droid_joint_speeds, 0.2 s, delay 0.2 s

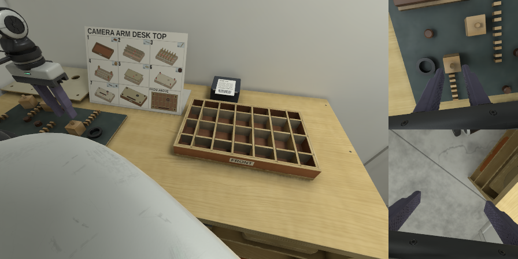R joints 124 82 -106 123 -76 103 -106, 335 -368 161, 0 0 -100, 53 85 0, 128. L joints 78 121 -79 96 96 -91 5, 172 657 98, -1 0 -100, -49 87 0, 38. Torso joints 355. Base. Head 41 46. Camera 130 53 465, 52 46 -72, 66 -75 0

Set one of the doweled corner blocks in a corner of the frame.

[0.00, 0.00, 0.00, 0.00, 0.00, 0.00, 0.00, 0.00, 0.02, 0.05, -0.28, 0.09, -0.03, 0.30, 0.01, 0.71, 0.000, 0.000, 0.000, 0.00, 0.00, 0.00]
